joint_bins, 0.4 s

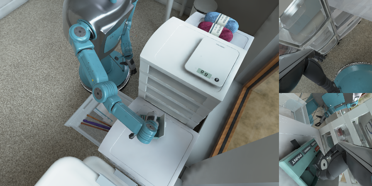R joints 88 29 -26 37 77 -106 -125, 682 -322 680, 27 15 -95, -48 88 0, 30, tips 15 15 124, 15 75 125, 6 45 62. L joints 7 2 -55 117 -21 -99 48, 265 -6 477, -46 0 -89, -89 0 46, 96, tips 15 12 123, 21 -106 124, 4 -106 125. Torso joints 54. Camera 760 -630 1627, -23 39 -89, 83 56 3

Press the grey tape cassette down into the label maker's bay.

128 128 128 127 128 129 127 39 128 128 128 128 128 128 128 128 128 128 128 128 128 128 128 128 255 128 128 128 128 128 128 128 128 128 128
